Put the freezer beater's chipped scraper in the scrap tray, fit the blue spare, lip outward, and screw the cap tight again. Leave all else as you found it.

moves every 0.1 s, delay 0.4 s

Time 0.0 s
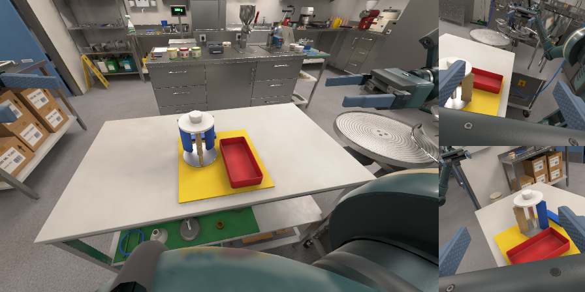C543 R564538338403516519520505598110e613582274 L430528310596514523524496403110e381572243

hold
B500498501
B501492504
B502484508
B503477511
B504472513
B504469514
B504468515
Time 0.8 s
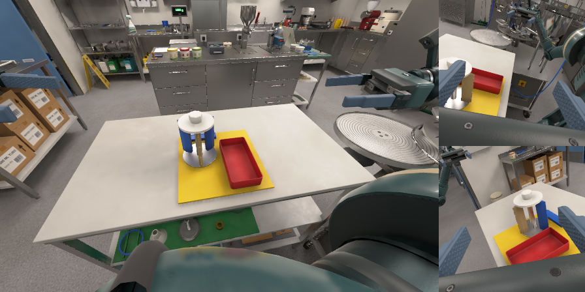C543 R564538338403516519520505598110e614582274 L430528310596514523524496403110e381572244

B504470515
B504474513
B503479510
B502486506
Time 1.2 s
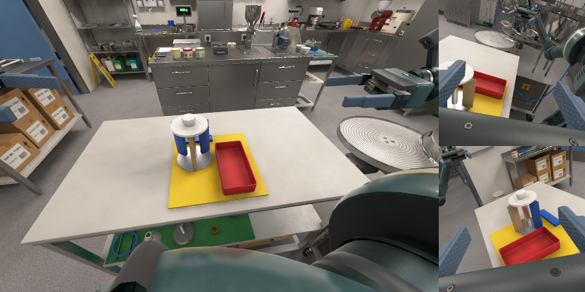C543 R566541338403516518519505598110e615584273 L432531308596514524525496403110e383575241

hold
hold
hold
hold
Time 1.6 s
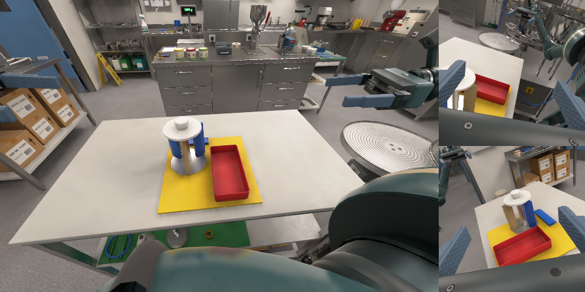C543 R564537338403516519520506598110e613580273 L430527310596514523524496403110e380571243

hold
hold
hold
R492504501500500500460 L507504505501500502470
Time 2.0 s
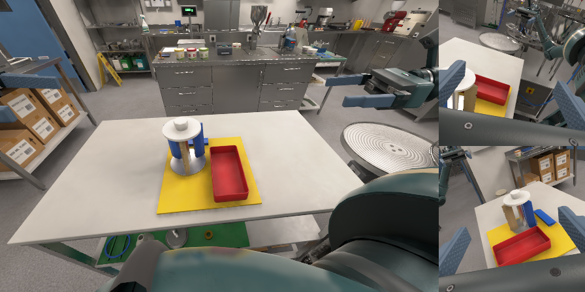C542 R564539337403516520521505598110e613583273 L430529310596514522523496403110e381574244

R484509502500500500460 L516509511504501505500
R473515504500498499460 L525514518511503513500
R464519505500497497460 L530518522518506523500
R456523505501495496468 L530520522523510530500
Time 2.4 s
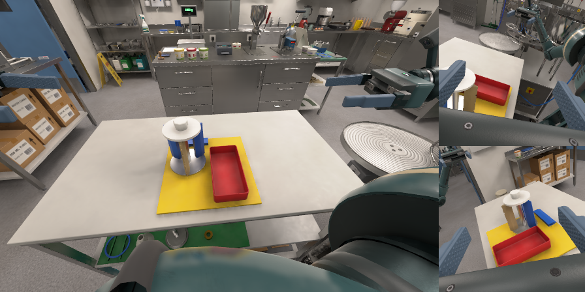C542 R564540337403516520521505598108e613583273 L430529310596514523523496403110e381574244

R452526505502494496500 L527520520525514532500
R451527505501493495500 L525520520524517533500
R451526505501493495500 L524519520522520533500
R451526505501493495500 L524518519520523532500
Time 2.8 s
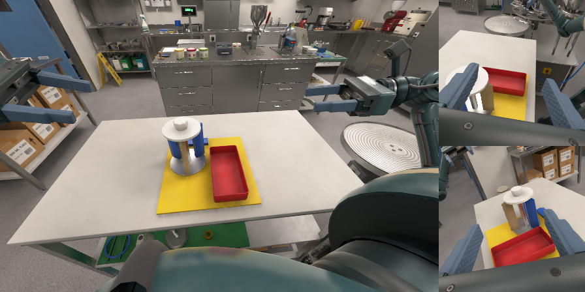C542 R551546339403519516517505598072e612585273 L441536318592534521514520403080e384571251

R452527505501493495500 L523518519518525531500e518464527
R452528505501492495500 L523517519516528530500e517456523
R452528505501493495500 L522517520513530530500e521452522
R454531504501494496500 L519518521509531529500e531455523
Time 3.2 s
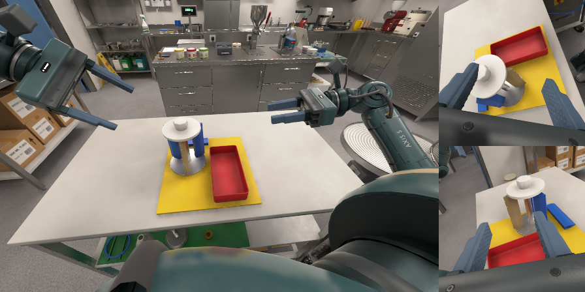C542 R529558341403525506507502600054e611583279 L452545326572568515470550419080e390560266

R456534504501495497500 L516519523506533528500e539459522
R459536502501496498500 L514520528503534527500e550464522
R462538501 L512522532501533525500e558471520
R470534500500500499500 L509522533500524518500e555486516
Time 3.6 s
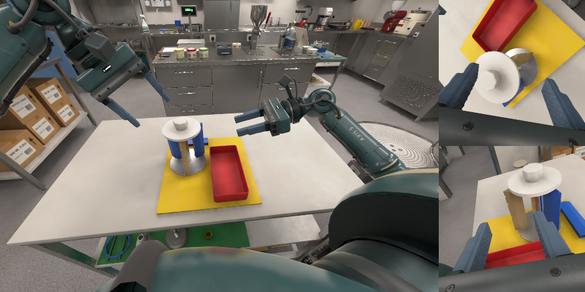C543 R508567342405531496496501600054e606579291 L461550334540591508421539453080e398540276

R478527499 L507521532500513510500e548497511
R486518499 L504516523
R493511500 L502509513
R497505500 L501505506500500499500
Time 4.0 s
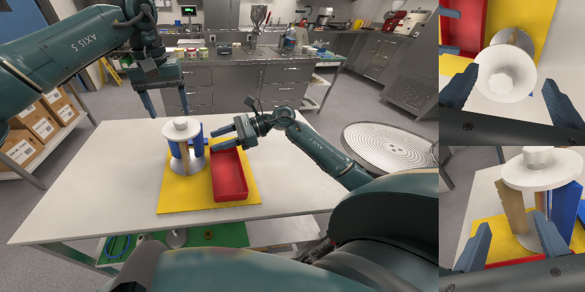C543 R491583343406534491490500600054e594586297 L467559346505600500400505499080e419525286

L501502502
hold
hold
R491504499 L501505500501506500478
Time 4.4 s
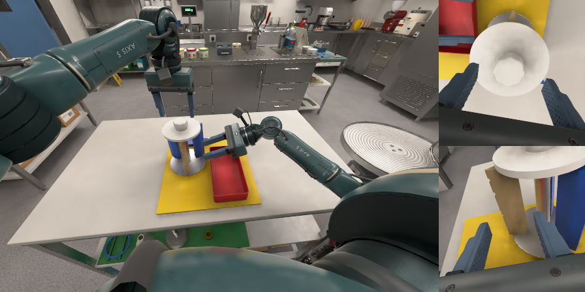C543 R486592343406534491491500600054e590593297 L469567355500600500400500506080e435527289

R481509498500499500500 L502510501501512500500
R475513497500498500500 L501512501500515500500
R474513497 L501513500500514500500
R476510497500499500500 L501514500500508500500
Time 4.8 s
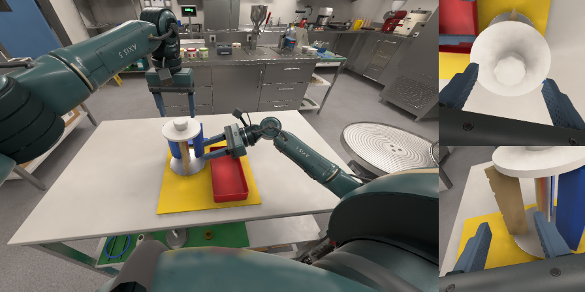C542 R486592343406534492491500600054e590593297 L469567355500600500400500508080e436527289

R481508498 L500514500
R486506499 L500511500
R490504499 L500507500500500500500
R495502499 L500504500
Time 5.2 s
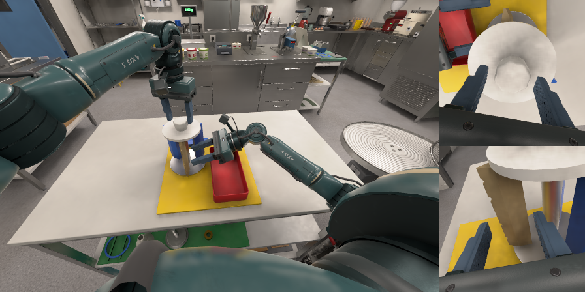C543 R476597342407534490489500599054e582596299 L470572355500600500403500526058e435530290

hold
R500500500
hold
R500500500500500500460 L500500500500500500460
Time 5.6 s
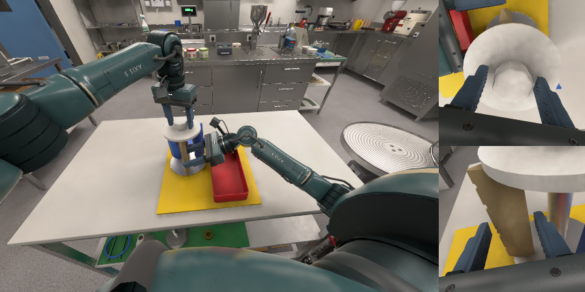C542 R469600341407534489488500599054e577598300 L470577355500600500404500528058e434532290

R500500500500500500460 L500500500500500500460
R500500500500500500460 L500500500500500500460
R500500500500500500460 L500500500500500500460
R500500500500500500490 L500500500500500500490
R500500500500500500490 L500500500500500500490
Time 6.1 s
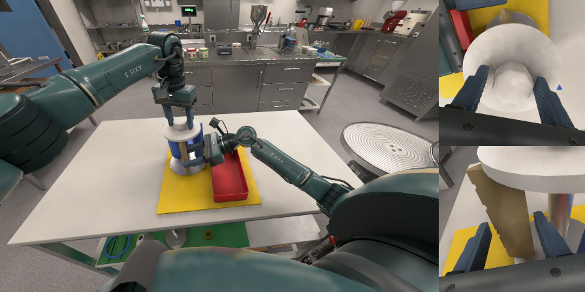C542 R469600341407534489488500599054e577598300 L470577355500600500404500528053e434532290

R500500500500500500490 L500500500500499500490
L500500500500495500500
L500500500500491500500
L500500500500492500500
hold
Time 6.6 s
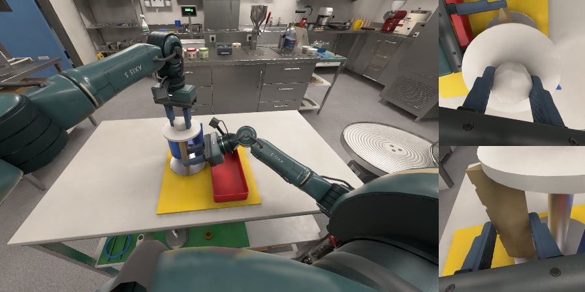C542 R469600341407534489489500599041e577598300 L470577356500600500404500528043e434532290

hold
L500500500500476499500
L500499500500454499500
L500499500500446499500
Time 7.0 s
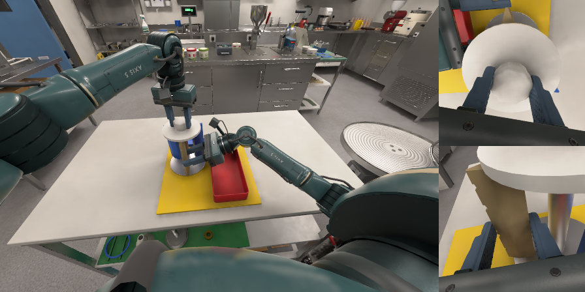C542 R469600341407534489488500599041e577598300 L470577356500600500402500521043e434532290

L500499500500445499500
L500499500500445499500
L500499500500446499500
L500499500501446499500
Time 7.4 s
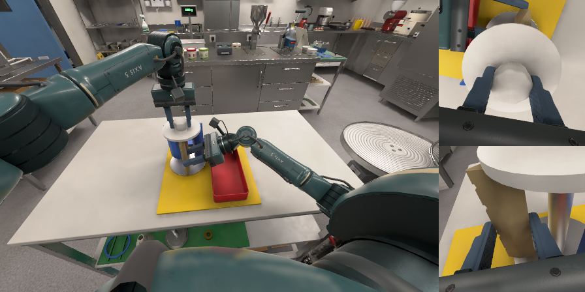C542 R469600341407534489489500599041e577598300 L470577356499600500402499478043e434532290

L500499500501446499500
L500499500501446499500
L500500500501446499500
L500499499501446499500
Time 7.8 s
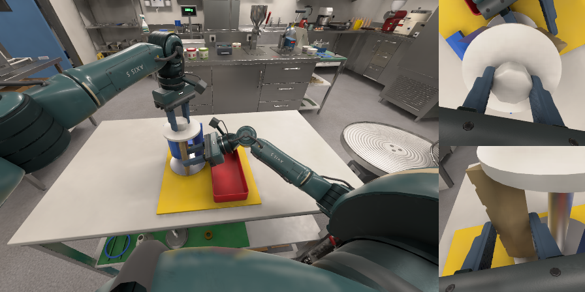C543 R469600341407534489488500599041e577598300 L470577356499600500449499414043e435532290

L500500499501446500500
L500500499500446500500
L500500499500446500500
L500499499500446500500
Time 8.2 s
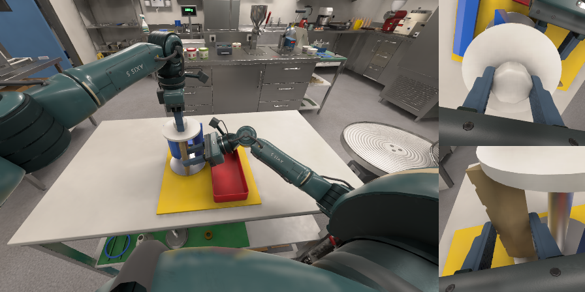C543 R469600341407534489488500599041e577598300 L470577356500600499526499404043e435532290

L500499499500446500500
L501499499500445500500
L501499499500446499500e500504501
L501499499500446499500
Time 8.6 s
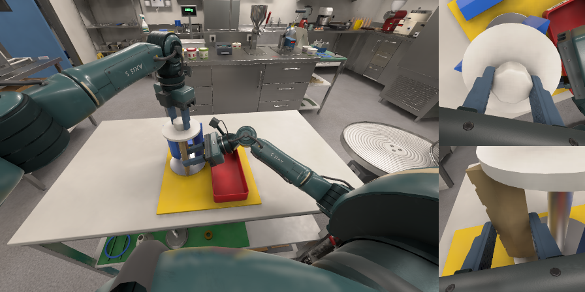C543 R469600341407534489489500599041e577598300 L470577356500600500588500452043e434532290

L501499499500446499500
L501499499500446499500
L501499499500446499500
L501499499500446499500
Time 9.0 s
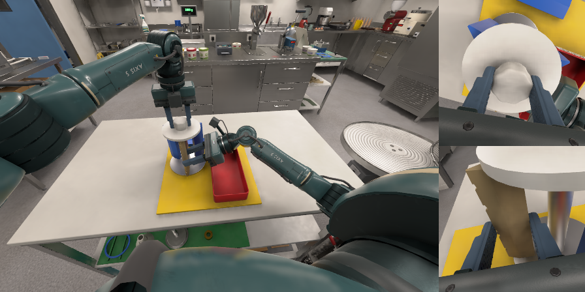C543 R469597341407534489488500599041e577595300 L469574355500600500595500531043e434530289

L501499499500446499500
L501499499501446499500
L501499499501446499500
L501500500501446499500
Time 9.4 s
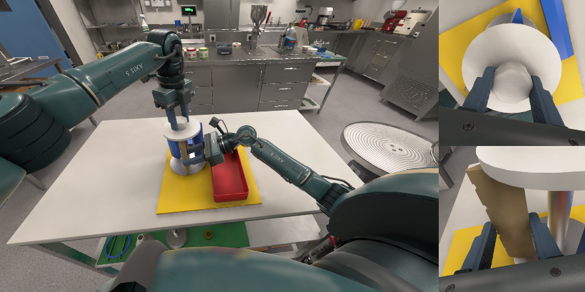C543 R468597341407534489488500599041e577595300 L469574355499600499543501590043e434530289

L501500500501450499500
L501499500501468499500
hold
L501500500500498500500
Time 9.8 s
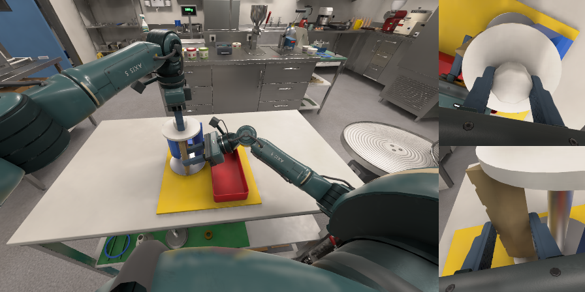C543 R468597341407534489488500599041e577595300 L469574355500600499474500597043e434530289

hold
hold
L501500500500500500510
L501500500500500500509
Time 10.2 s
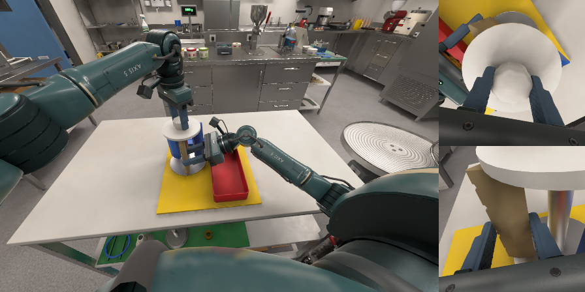C543 R469597341407534489488500599041e577595300 L469574355500600500432500573043e433530289

hold
hold
L500500500500504500500
L500500500500523500500
L500500500500544500500
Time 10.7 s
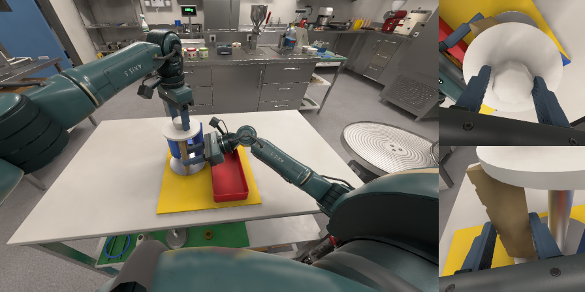C543 R469597341407534489488500599041e577595300 L469574355500600500432500573052e433530289

L500500500501554501500
L500500500501555501500
L499500500500555501500
L500500500500555500500
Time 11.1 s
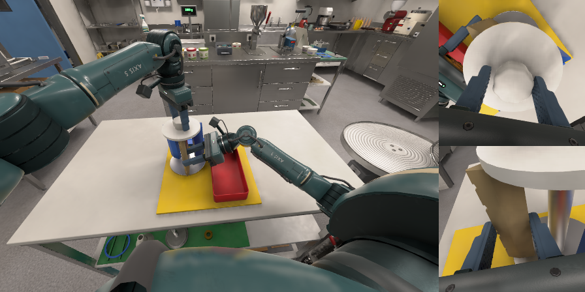C543 R468597341407534489488500599041e577595300 L469574355501600500443500582052e433530289

L500500500500556500500
L500500500500556501500
L500500500500556501500
L500500500500556500500
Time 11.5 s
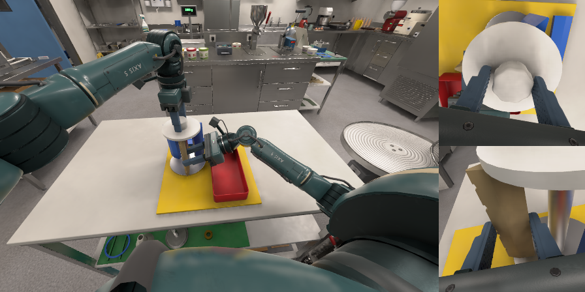C543 R468597341407534489488500599041e577595300 L469574355500600500520500598052e433530289

L500500500500555500500
L500499500501555500500
L500499500501556500500
L499500500500556501500
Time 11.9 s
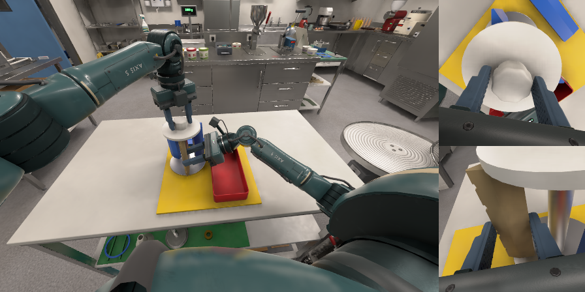C543 R469597341407534489488500599041e577595300 L469574355500600499586500551052e434529290

L500501500500556501500
L501500500500556500500
L500500500500555500500
L500500500500555501500
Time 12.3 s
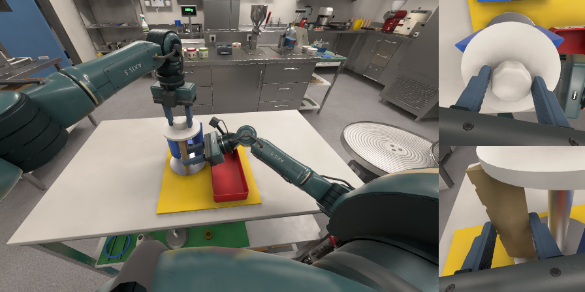C543 R468597341407534489488500599041e576595300 L469574355500600500596500472052e434529289

L500500500500556501500
L500500500500556500500
L500500500500555500500
L500500500500555500500
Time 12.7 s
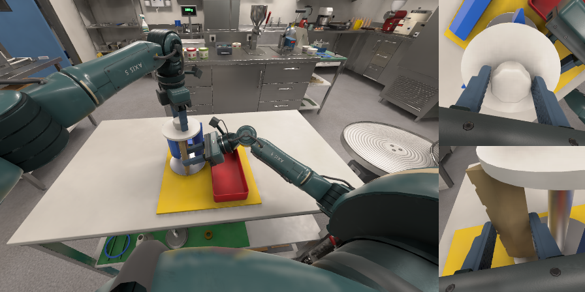C543 R468597341407534489488500599041e576595300 L469574355500600500544500410052e434529289

L500500500500556500500
L500500500500552500500
L500500500500533500500
hold
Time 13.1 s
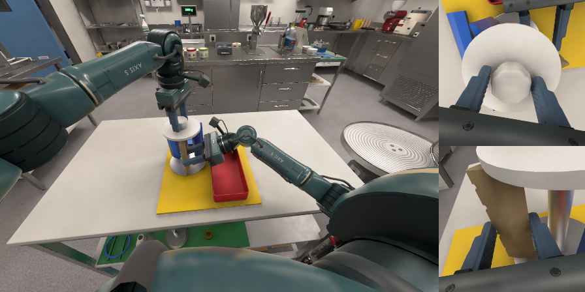C543 R468597341407534489488500599041e576595300 L469574355499600500464500407052e434529289

hold
hold
L500500500500500500460
L500500500500500500460
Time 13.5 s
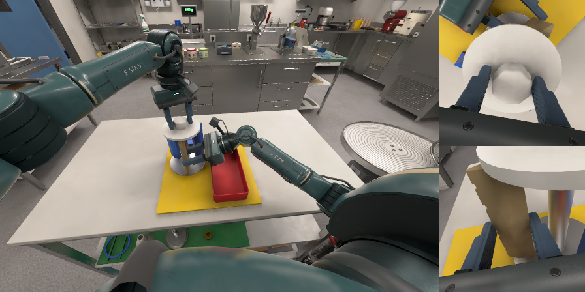C543 R468597341407534489488500599041e577595300 L469574355500600500413500451052e433529289

L500500500500500500460
L500500500500500500490
L500500500500487500490
L500500500500465500490
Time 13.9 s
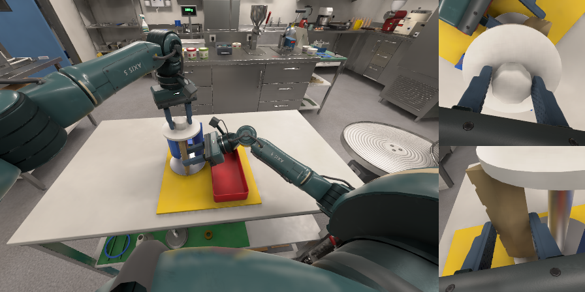C543 R468597341407534489488500599041e577595300 L469574355500600500412500453045e433529289

L500499500500450500500
L500499500500446500500
L500499500500445500500
L500499500500445499500
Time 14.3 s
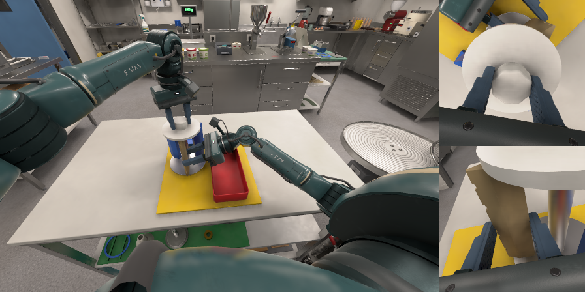C543 R468597341407534489488500599041e577595300 L469574355500600500415500447043e433529289

L500499500500445499500
L500499499500444499500e498504500
L500500499500444500500
L500500499500445500500
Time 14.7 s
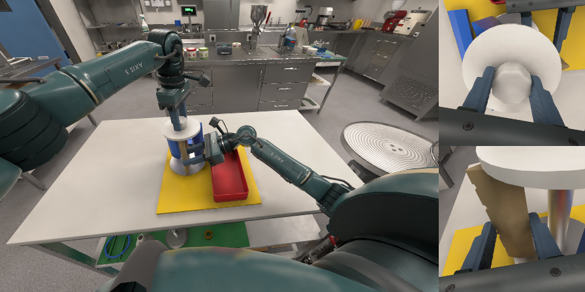C543 R468597341407534489488500599041e576595300 L469574355499600500487500401043e434529289

L500500499500445499500
L500500499500445499500
L500500498499445499500
L500500498499444499500
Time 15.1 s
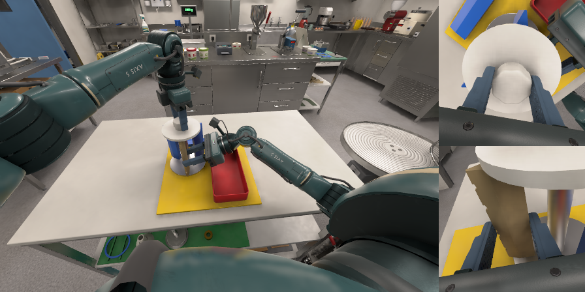C543 R469600341407534489488500599041e577598300 L470577356500600500564500423043e434532290

L501500498499444499500
L501500498499445498500
L501500498500445498500
L502500499500445498500
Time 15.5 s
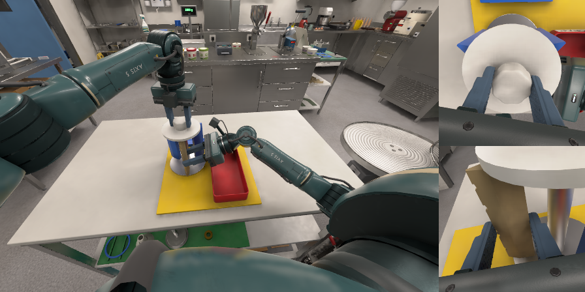C543 R469600341407534489489500599041e577598300 L469577356499600500600501495043e434532290

L502500499500445498500
L502500499501445498500
L502500499501444498500
L502500500501445498500
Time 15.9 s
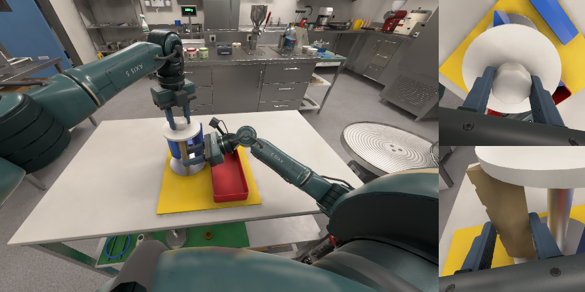C543 R469600341407534489488500599041e577598300 L469577356499600500571501570043e435532290

L502500500501445499500
L502500500501445499500
L502500500502457499500
L502500500501479500500
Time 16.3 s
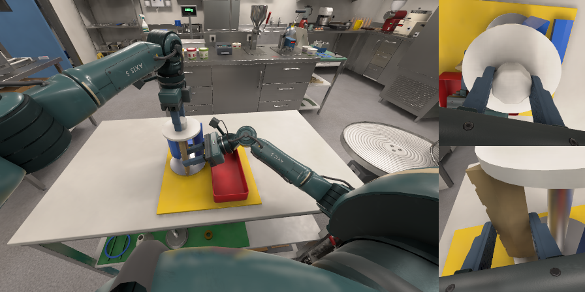C543 R469600341407534489488500599041e577598300 L469577355499600499506501600043e435532290

hold
hold
L501500500501500500510
L501500500501500500508
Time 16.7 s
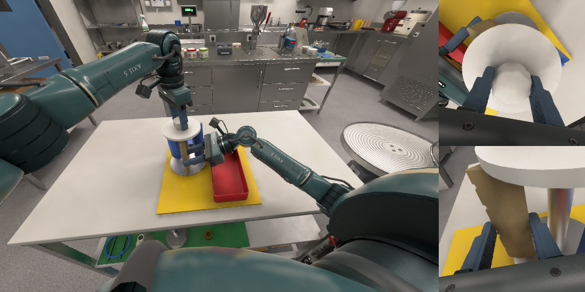C542 R469600341407534489489500599041e577598300 L469577355501600500434501575043e434532290

hold
L500500501
L500500501500504500500
L500500500500523501500
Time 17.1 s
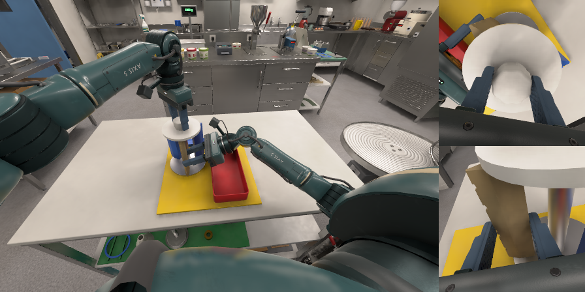C542 R469600341407534489489500599041e577598300 L470577355501600500432501573049e434532290

L500500500500544501500
L500500500500554500500
L500500500500555500500
L500500500501555500500
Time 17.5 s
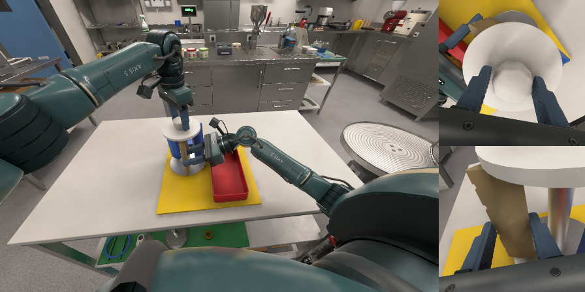C542 R469600341407534489489500599041e577598300 L470577356501600500437500578051e434532290

L500500500501556500500
L500500500500556501500
L500500500500555501500
L500500500500555501500
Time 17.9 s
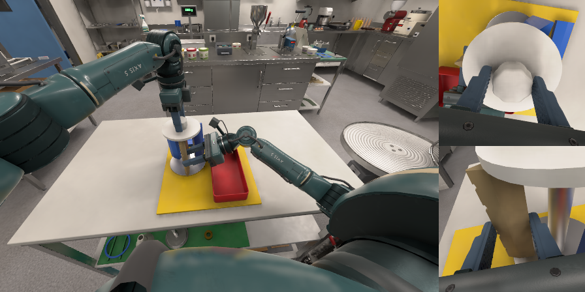C542 R469600341407534489488500599041e577598300 L470577356501600500510500599051e434532290

L500500500500556500500
L500500500500556500500
L500500500501555500500
L500500500501555500500
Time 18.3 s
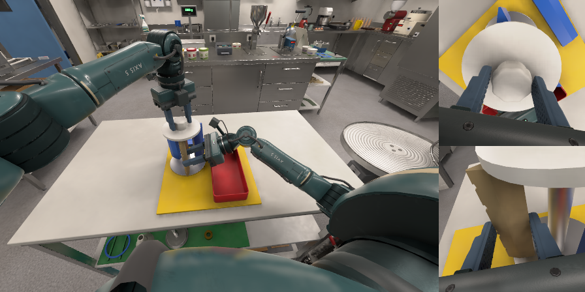C542 R469600341407534489489500599041e577598300 L470577355500600499573500568051e434532290

L500500500500556501500
L500500500500556501500
L500500500500555500500
L500500500500555500500
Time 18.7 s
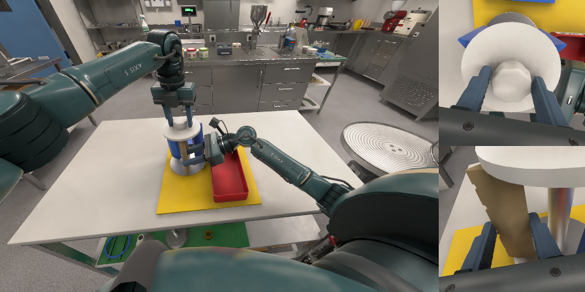C542 R469600341407534489489500599041e577598300 L470577355500600500598500482051e434532290

L500500500500556500500
L500500500500556501500
L500500500500555501500
L500500500500555500500
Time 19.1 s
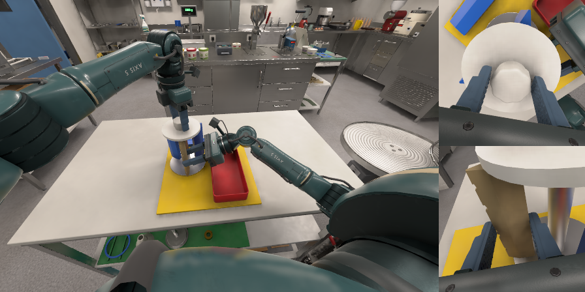C542 R469600341407534489489500599041e577598300 L470577355500600500553500415051e434532290

L500500500500555500500
L500500500500556500500
L500500500500552500500
L500500500500532500500
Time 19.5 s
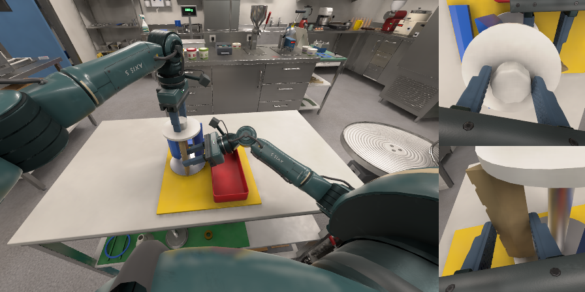C542 R469600341407534489489500599041e577598300 L470577355499600500474500404051e434531290

L500500500500512500500
hold
hold
L500500500500499500460
